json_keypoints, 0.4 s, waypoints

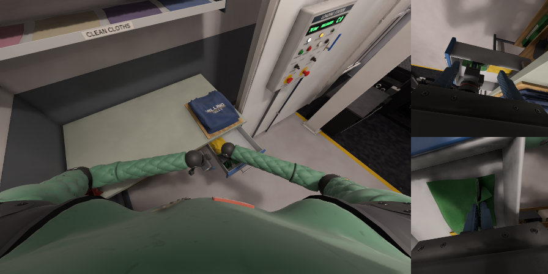R 513 -152 719, 9 -7 -99, -55 83 -10, 7. L 444 -30 856, 26 -43 -86, 85 53 0, 80. Base. Head 0 58. Camera 129 -1 1665, 52 0 -85, 0 -100 0
{"right": {"points": [502.7, -144.0, 838.0, 520.4, -163.3, 720.1, 505.5, -141.0, 717.3]}, "left": {"points": [412.2, 21.4, 960.3, 486.2, -3.4, 856.3, 401.4, -56.3, 856.6]}, "base": [0.0, 0.0, 0.000], "head": [-0.002, 1.013]}

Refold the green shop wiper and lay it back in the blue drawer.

{"right": {"points": [504.6, -145.6, 839.3, 519.8, -160.9, 719.8, 499.4, -130.3, 719.0]}, "left": {"points": [412.1, 21.1, 960.1, 486.1, -3.7, 856.1, 401.3, -56.6, 856.4]}, "head": [-0.003, 1.010]}
